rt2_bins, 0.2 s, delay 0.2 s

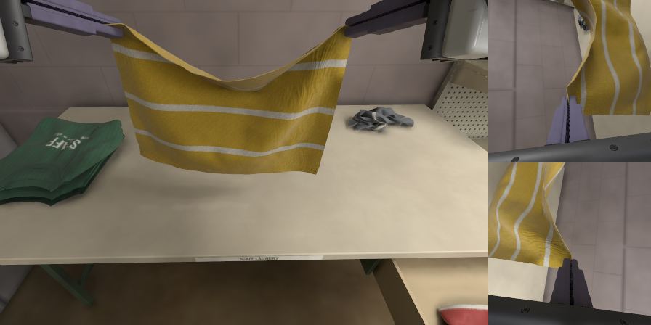R 567 -172 1265, 84 39 -39, 42 0 91, 2. L 561 202 1264, 82 -44 -38, -43 -1 -90, 2. Base. Head 0 40. Camera 155 0 1338, 77 0 -64, 0 -100 0

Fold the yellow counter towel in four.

0 128 128 128 128 128 128 247 128 128 128 128 128 128 247 128 128 128 128 128
